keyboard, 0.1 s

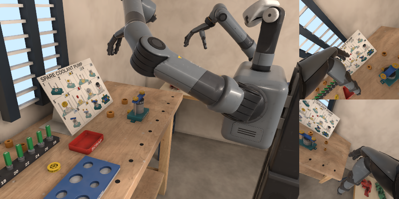R 279 221 1306, 0 100 -1, -89 0 45, 96, tips 17 -13 122, 29 106 123, 6 107 125, -18 107 121. L -102 217 990, 0 100 -1, 89 0 -46, 96, tips 17 13 122, 29 -106 123, 6 -107 125, -18 -107 121. Base. Camera 588, 2 41 91, 100 -5 0

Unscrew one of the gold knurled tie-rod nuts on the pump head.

R> a1 s1 L> s1 B 0 0 0.2
